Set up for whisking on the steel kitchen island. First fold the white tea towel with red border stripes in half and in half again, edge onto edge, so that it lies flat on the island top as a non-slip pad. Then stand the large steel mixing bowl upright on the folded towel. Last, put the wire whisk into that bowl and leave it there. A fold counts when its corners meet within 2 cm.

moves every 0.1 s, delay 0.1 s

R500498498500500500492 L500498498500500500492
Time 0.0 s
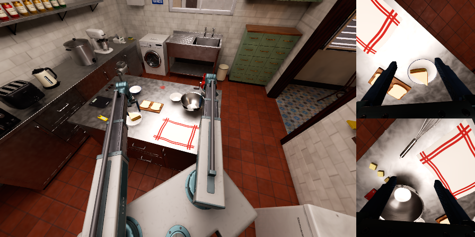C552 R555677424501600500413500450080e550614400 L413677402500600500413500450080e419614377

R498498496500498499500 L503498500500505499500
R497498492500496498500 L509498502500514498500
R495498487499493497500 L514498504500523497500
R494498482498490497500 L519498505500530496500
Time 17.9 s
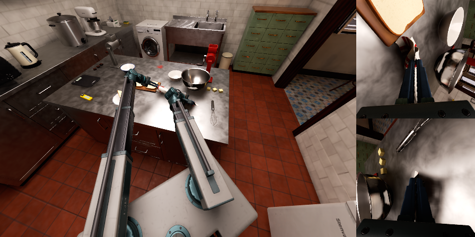C552 R527659407558572539457567440002e498614359 L454659459557572539543433561004e423614410

R486520479485500510500 L486520479486501511500
R485518478485500510500 L485518478486500511500
R484515477486501510500 L484515477486500510500
R485511478489500508500 L485511479489500508500
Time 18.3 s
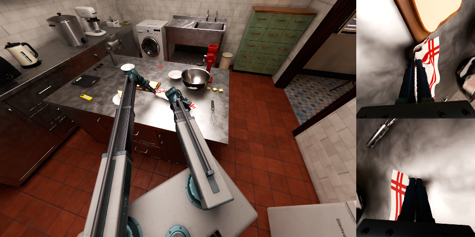C552 R521668398546586521448546428002e499614361 L448668450545586523552454572004e424614411

R488507483492500506500 L488506483492500506500
R493503489 L494502489
hold
R500498499500500500500
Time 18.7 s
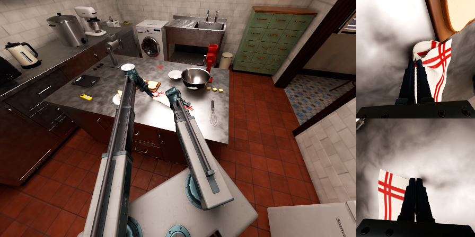C552 R517671392540591513445535424002e499614360 L444671445539591514555465576004e424614411

L500498500499500501500
hold
L500498499
R500499499
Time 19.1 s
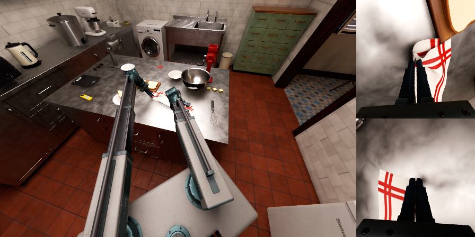C552 R517671392540591513445535424002e499614360 L444672445538591513555466576004e424614412

hold
hold
R497499492500500501500 L497497493501500499500
R494499485 L494497486
R490499478 L491497478
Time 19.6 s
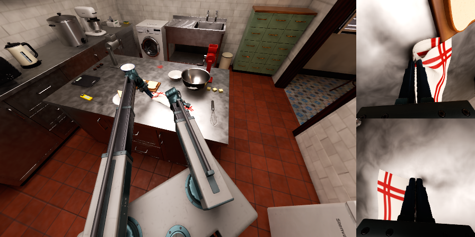C552 R516671390539591513445534424002e498614357 L443671442539591514555465576004e423614408

R488499475 L488498475
R487499475 L486498474
R487499476 L486498476
R489499480 L489498481
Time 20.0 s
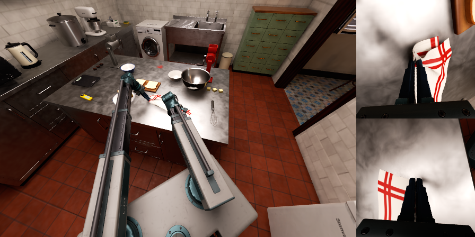C552 R510671380539591513445535424002e495614348 L438671432539591514554465576004e419614398

R491499485 L491499486
R495499492 L495499492
hold
L501498499500501500500
